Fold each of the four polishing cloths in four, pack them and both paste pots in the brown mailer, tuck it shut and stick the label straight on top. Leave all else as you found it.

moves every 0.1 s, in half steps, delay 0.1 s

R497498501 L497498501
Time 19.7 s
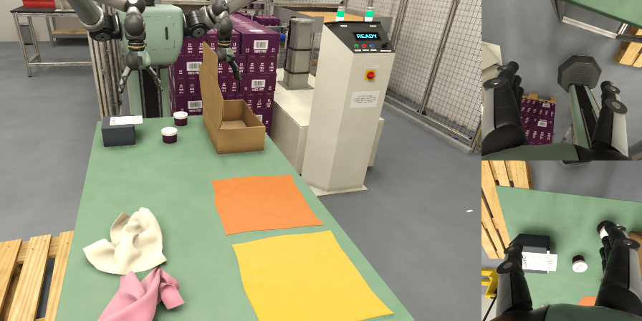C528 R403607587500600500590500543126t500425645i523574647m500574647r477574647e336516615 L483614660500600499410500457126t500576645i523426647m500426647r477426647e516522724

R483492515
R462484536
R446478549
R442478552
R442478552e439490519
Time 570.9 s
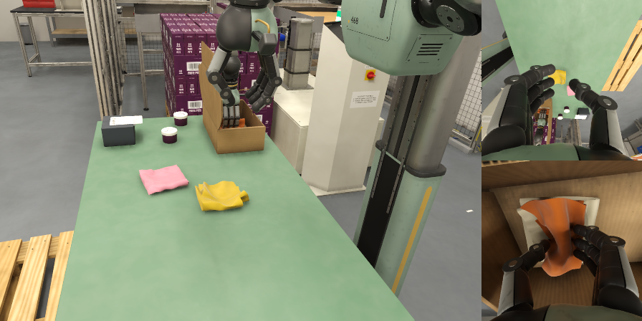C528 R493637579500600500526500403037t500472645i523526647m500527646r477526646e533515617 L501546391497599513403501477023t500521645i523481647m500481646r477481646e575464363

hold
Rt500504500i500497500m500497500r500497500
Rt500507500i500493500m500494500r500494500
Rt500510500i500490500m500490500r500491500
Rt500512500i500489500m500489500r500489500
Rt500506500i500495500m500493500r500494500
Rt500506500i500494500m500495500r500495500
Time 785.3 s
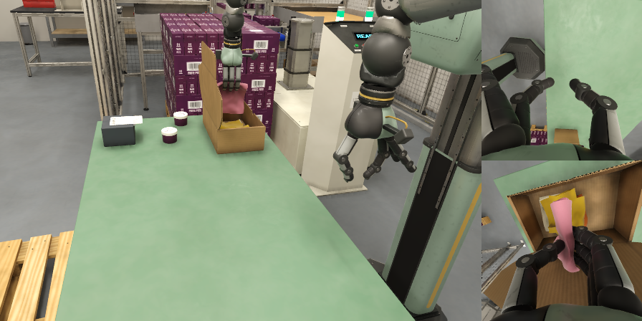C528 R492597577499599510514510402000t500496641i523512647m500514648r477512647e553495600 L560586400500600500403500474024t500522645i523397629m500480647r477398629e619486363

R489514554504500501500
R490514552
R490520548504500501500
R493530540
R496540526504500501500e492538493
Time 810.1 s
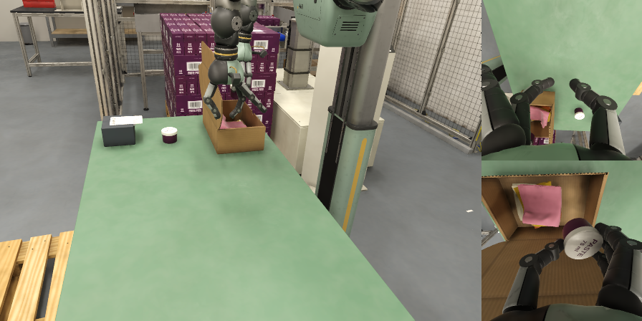C528 R497595559487599496528499404052t500498644i523558646m500567646r477556646e473488616 L491586476500600500403500475024t500522645i523397629m500480647r477398629e548486439

R491584494492504499500e486586507
R488574497
R489548500496500500500
R497524501
hold
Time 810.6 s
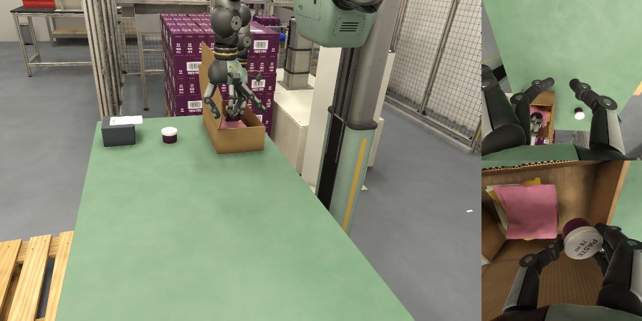C528 R494612557488599492526495404052t500498644i523558646m500567646r477556646e471502616 L490586476500600500403500475024t500522645i523397629m500480647r477398629e548486439

hold
R502496501
hold
hold
hold
R499498502
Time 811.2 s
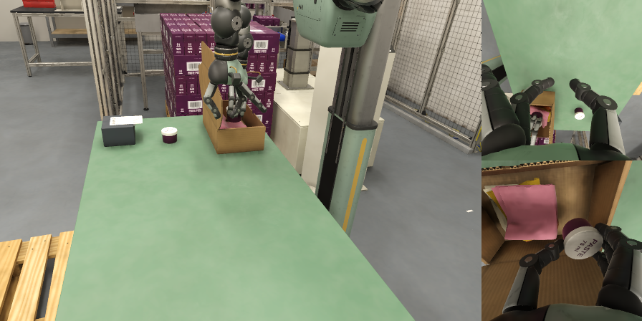C528 R494612557488599492526495404052t500498644i523558646m500567646r477556646e471503617 L491586476500600500403500475024t500522645i523397629m500480647r477398629e548486439

hold
hold
hold
R499508502498500499500
R494520500496500499500
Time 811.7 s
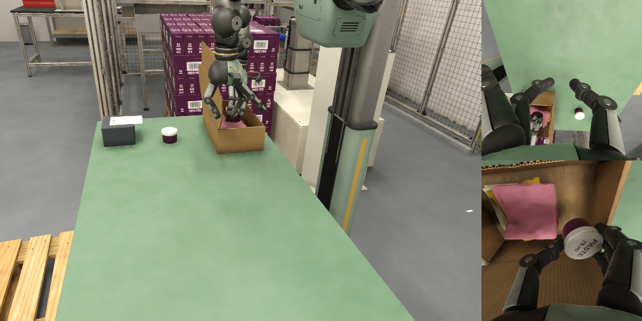C528 R494612557488599491526495404052t500498644i523558646m500567646r477556646e471503617 L491586476500600500403500475024t500522645i523397629m500480647r477398629e548486439

R489532500496500499500
R489540500494500500500
R491544501
R496546500496500499500
R497546497496500499500e502530501
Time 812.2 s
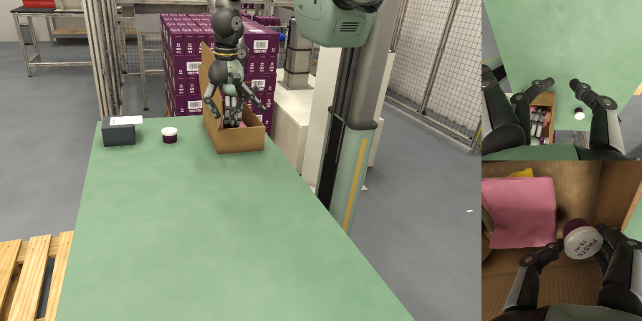C528 R491623556489599488526491404052t500498644i523558646m500567646r477556646e471511619 L491586476500600500403500475024t500522645i523397629m500480647r477398629e548486439

R498546499
R500536500497500501500
R501526503
R502518501
R501516503
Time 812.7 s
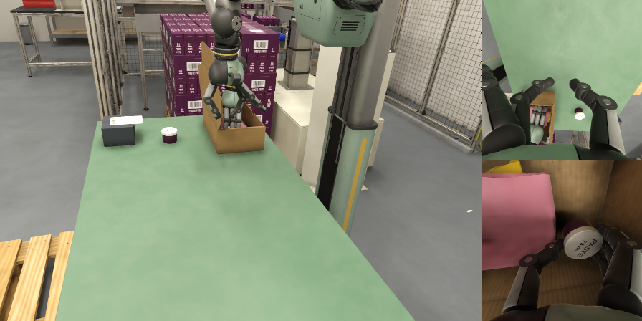C528 R491633555489598486526490404052t500498644i523558646m500567646r477556646e472518619 L491586476500600500403500475024t500522645i523397629m500480647r477398629e548486439

R501512503
R501508503
R504506501
hold
R501500503
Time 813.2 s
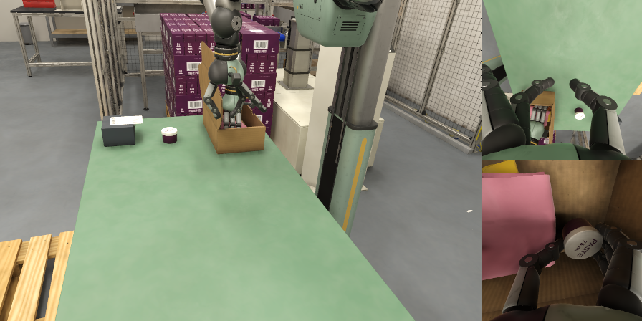C528 R491636555489598486526490404052t500498644i523558646m500567646r477556646e472521619 L491586476500600500403500475024t500522645i523397629m500480647r477398629e548486439

hold
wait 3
Rt500490500i500506500m500501501r500506500
Rt500488500m500498503r500507500
Rt500489499i500507500m500496504r500508500
Rt500487499i500506500m500499502r500507500
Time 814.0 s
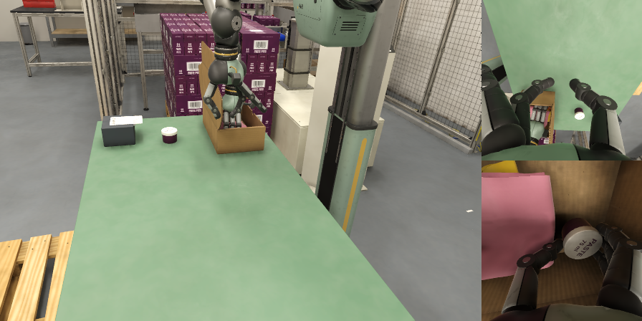C528 R491636555489598486526490404058t500493643i523562646m500568647r477559647e472521619 L491586476500600500403500475024t500522645i523397629m500480647r477398629e548486439

Rt500498501i500502500m500505499r500504500
Rt500503501m500510495r500501500
Rt500506501i500498500r500499500
Rt500502501i500499500m500503498
Rt500498501m500499501
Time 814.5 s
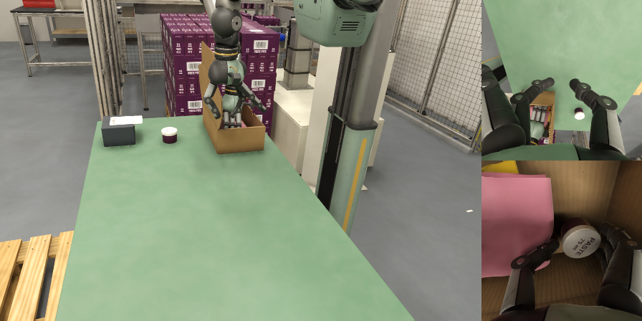C528 R491636555489598486526489404069t500489644i523565646m500575645r477565647e472521619 L491586476500600500403500475024t500522645i523397629m500480647r477398629e548486439

Rt500496501r500501500
Rt500496501m500498501
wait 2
Rt500498500
hold
R503484503
